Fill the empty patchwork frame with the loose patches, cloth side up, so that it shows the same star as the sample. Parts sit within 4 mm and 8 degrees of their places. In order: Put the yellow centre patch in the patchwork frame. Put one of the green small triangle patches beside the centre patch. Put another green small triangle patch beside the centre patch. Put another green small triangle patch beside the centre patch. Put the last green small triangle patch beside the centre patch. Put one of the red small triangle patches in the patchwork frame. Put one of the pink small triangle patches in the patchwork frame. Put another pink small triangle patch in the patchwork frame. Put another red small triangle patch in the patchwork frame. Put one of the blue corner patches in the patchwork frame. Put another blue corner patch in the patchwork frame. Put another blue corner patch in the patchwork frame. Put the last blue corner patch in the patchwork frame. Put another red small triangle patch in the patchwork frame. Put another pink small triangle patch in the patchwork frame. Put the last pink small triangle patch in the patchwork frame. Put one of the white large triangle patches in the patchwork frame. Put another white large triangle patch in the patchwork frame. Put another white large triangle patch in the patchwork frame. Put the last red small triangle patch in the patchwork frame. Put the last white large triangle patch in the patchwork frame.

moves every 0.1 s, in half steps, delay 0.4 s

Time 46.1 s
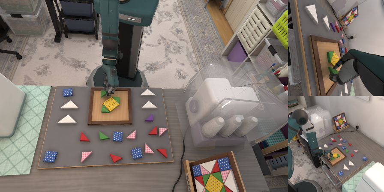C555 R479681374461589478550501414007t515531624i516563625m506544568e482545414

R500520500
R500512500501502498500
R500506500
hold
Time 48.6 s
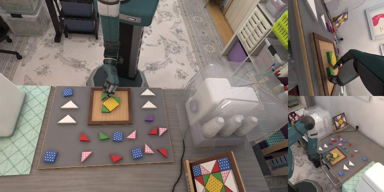C555 R479684373462581455548475416015t515526624i515568625m507544574e482559406

R502502487
R502502490
R503502493
hold
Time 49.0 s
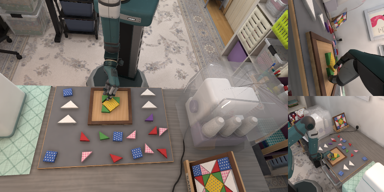C555 R480684369463580453549474417015t515526624i515568625m507544574e482560405

hold
hold
R498490504t500496500i500503500
R497478505
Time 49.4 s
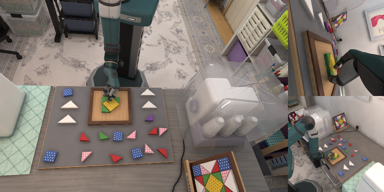C555 R480684368463580453549474417015t515526624i515568625m507544574e482560405

R497474492502502496500
R499478475506506492500
R498484448509512482500
R496490425512518475500
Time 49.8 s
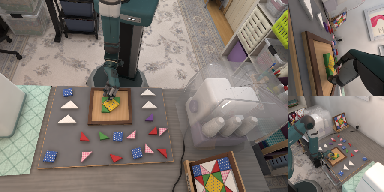C555 R480683368463580453549474417016t515525624i515569625m507544574e482559406

R496496405512522470500
R497498395512524466500
R497498390510526465500
R496500392509526467500
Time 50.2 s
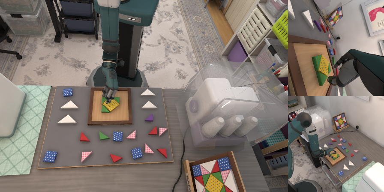C555 R480678361468585459541473413020t515522624i515571625m507544574e482552410

R497506403507524470500
R497512417504522473500
R499520442500516480500
R498526466501508489500
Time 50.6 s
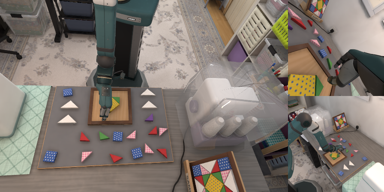C555 R480678338484594471517474405020t515522624i515571625m507544574e480551410

R500520487
R499508497498500499500
hold
hold
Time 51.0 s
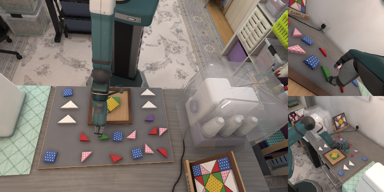C555 R480681323497597476499476403020t515522624i515571625m507544574e479559406

R500510500500500500500
R500518500
R500522500
R498522499
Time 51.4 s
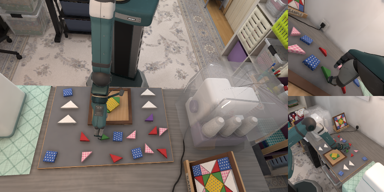C555 R480682322497597475498475403020t515522624i515571625m507544574e479561405

R488514488500502500500
R477506474500504500500
R476502471500504500500
R481502471
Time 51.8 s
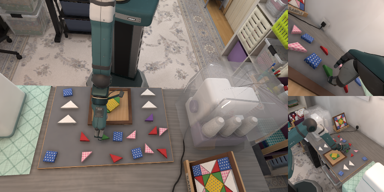C555 R479685322497597476498476403020t515522624i515571625m507544574e479563404

R485500471500502500500
R488502470
R492502470
R497502468498500499500
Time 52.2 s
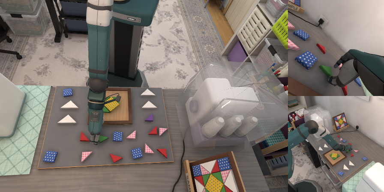C555 R476686317497597476496476403020t515522624i515571625m507544574e478567402

R502502468
R507500472
R504486486
R500478500502498501500
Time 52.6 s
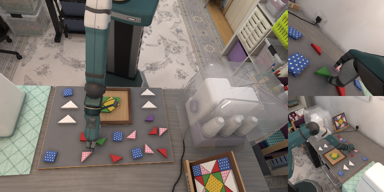C555 R473686310497597476495476403020t515522624i515571625m507544574e477570401

R502482505504494506500
R508494506507488512500
R516500508515478520500
R522500510518470526500
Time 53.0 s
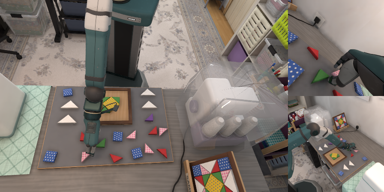C555 R474685305497597476495475403020t515522624i515571625m507544574e477572401

R524502514519466529500
R524506514518464528500
R520508509512472521500
R514510507508480515500
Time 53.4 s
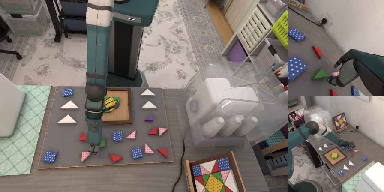C555 R476683307488598482510483402020t515522624i515571625m507544574e478569402

R508508506505488509500
R504504502501496503500
R500502500
hold
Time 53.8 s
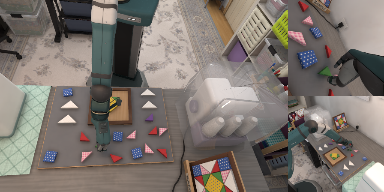C555 R480684310474596489534498406020t515522624i515571625m507544574e481568402

R500504500t500505500i500496500
R501516503499498502500
R502528505498494504500t500505500i500495500
R501524503t500504500i500495500
R501514503499498502500t500503500i500495500
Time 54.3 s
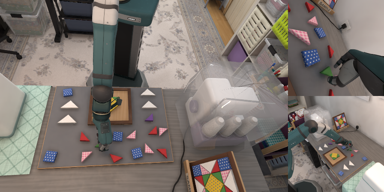C555 R481684311472595489537500407020t515522624i515571625m507544574e482569402

Rt500503500i500495500
Rt500501500i500498500
Rt500503499i500496498m500500498
Rm500500497
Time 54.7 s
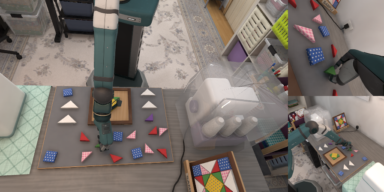C555 R481688311470595487539500408011t515528624i516565625m507544574e482571401

Rt501505499i501495499m500500497
R500500500m500500497
R500484500m500500497
R500468500
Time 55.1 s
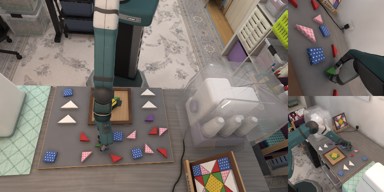C555 R481688311470594487539500408010t515529624i515563626m507544574e482571401

R502462505
R505462513
R513468542500498500500
R524476571501496498500
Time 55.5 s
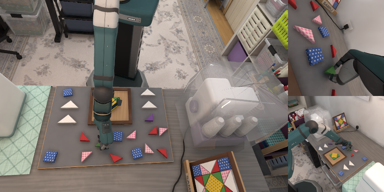C555 R481687311470594487539500408009t515529624i516563626m507544570e482570401

R534488596501496498500
R540498607503494499500
R537506604503494499500
R534512591503494499500
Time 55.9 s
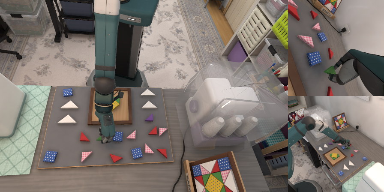C555 R483678317470594486540499409009t515529624i516563626m507544569e483561405

R525522565
R515528538503498499500
R508520517
hold
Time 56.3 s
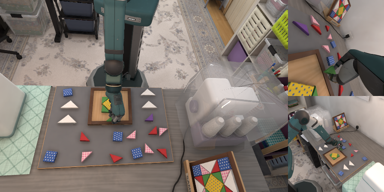C555 R491677339472595486544500410009t515529624i516563626m507544569e487550411

hold
R500504500
hold
R501502503
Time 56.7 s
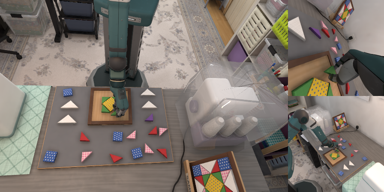C555 R494681346473595486546500411009t515529624i516563626m507544569e489549412

R502502505
R503510504
R502518501
R500522500
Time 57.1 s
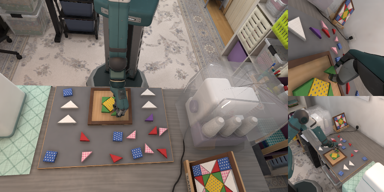C555 R494681346473595486546500411009t515529624i516563626m507544569e489549412

R500520500
R500512500
hold
R500502500
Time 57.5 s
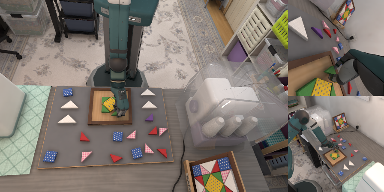C555 R494684347473595486546500411009t515529624i516563626m507544569e489550411

hold
Rt500503499i500496499
Rt500501500i500499500
Rt500499500i500501500
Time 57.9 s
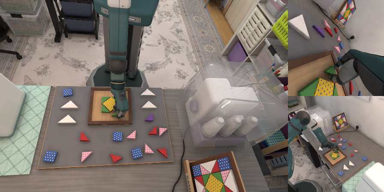C555 R494685347473595486546500411009t515529624i516563626m507544569e489552410

Rt500497500i500503500
Rt500496500i500504500
hold
Rt500499500i500503500m500500502
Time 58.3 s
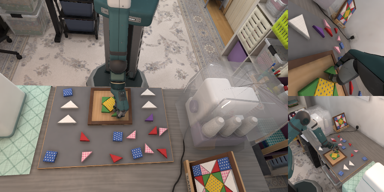C555 R494686347473595486546500411010t515529624i515563626m507544569e489552410

hold
Rm500500502
R499500497511502501500m499500502
R500498496522502501500m499500502
R501496494525500503500i500499500m500500502
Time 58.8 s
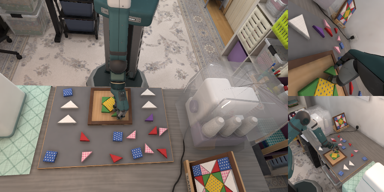C555 R494686347473595486546500411016t515525624i515567626m507544569e489552410

R501496494525500503500m500500502
R500498496526500501500
R499498497525500503500
R497498505515500501500
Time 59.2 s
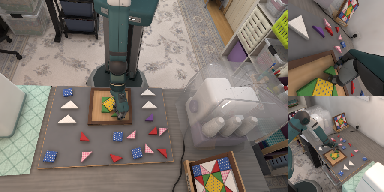C555 R494685347472596496545509411016t515525624i516569626m506544572e489552410

R497500516
R495502520
R496502518500500500500
R497502516
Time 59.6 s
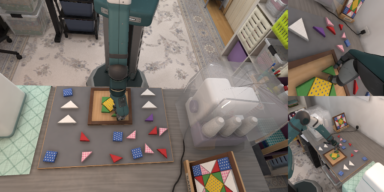C555 R494684347470595513545526415016t515525624i516568626m506544574e489552410

R496502514
R498502510
R499502506
hold
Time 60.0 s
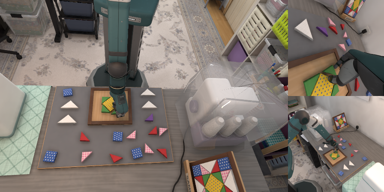C555 R493684350471595514545526415016t515525624i516568626m506544574e489551411

hold
hold
hold
R499488497t500497500i499503500
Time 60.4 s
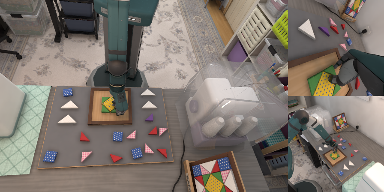C555 R493684352470595514545526415016t515525624i516568626m506544574e488550411

R499476493501502498500
R491472487501508498500
R480478477498518495500
R464486459496532489500
R449494443493544486500
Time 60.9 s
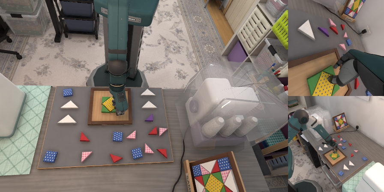C555 R493682352471595514545526415018t515524624i515570626m506544574e488549412

R435500432489554481500
R424500422486560478500
R421500419482562476500
R420504420478560476500
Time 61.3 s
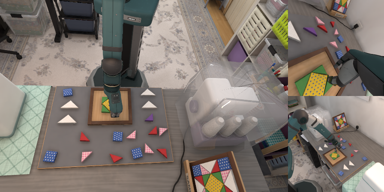C555 R488678346479596517530523407020t515522624i515571626m506544574e486547413

R427514430477552478500
R439524442478544481500
R458532462482528487500
R476534480490516493500
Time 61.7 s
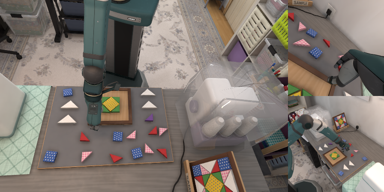C555 R475677331499599513495513401020t515522624i515571626m506544574e477554409

R490522493495506497500
R496510498
hold
hold
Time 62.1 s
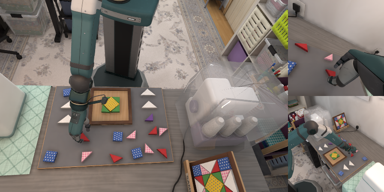C555 R463682318515599495464501407020t515522624i515571626m506544574e471563405

R498516499t500506500i500493500
R498528499
R500526500t500505500i500493499
Rt500504500i501493499
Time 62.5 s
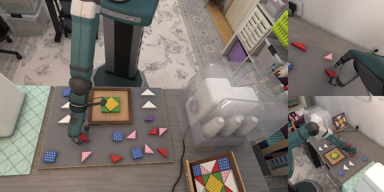C555 R462684317516599494463500407020t515522624i515571626m506544574e470565404

R500504500t500504500i501494500
R500504500t500501500i500499500
R500504500t500504499i500497499m500500499
R500504500499502497500m500500497
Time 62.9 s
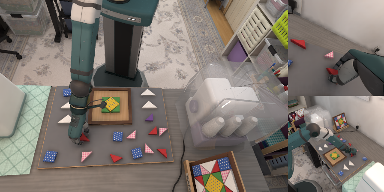C555 R462688317516599494463500407011t515528624i515564625m506544574e470568403

R499504502495512491500t501506499i501495499
R496504503492524483500m500500497
R496504503490530480500m500500497
R496504503488528479500
R498504504493518488500
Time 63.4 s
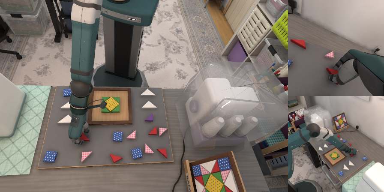C555 R462688317516598493462500407010t515529624i515562626m506544573e470569403

R499500502
R500486500
R500470500500500500500
R505460504
